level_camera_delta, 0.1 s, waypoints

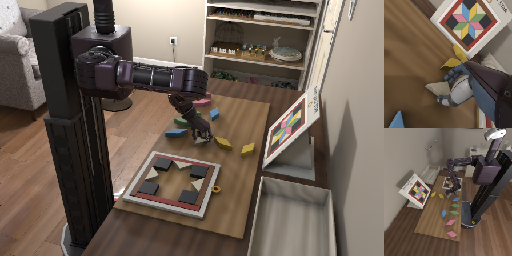R 64 792 1162, 0 100 0, 96 0 -28, 38, tips 12 14 105, 20 64 105, 5 64 106, -8 34 56, -18 33 50. Base. Camera 824, 2 54 84, 100 -3 0

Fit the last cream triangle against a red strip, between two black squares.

R500503500500500500488t500506500i500493500m500492500r500500500l500500500 B500499500
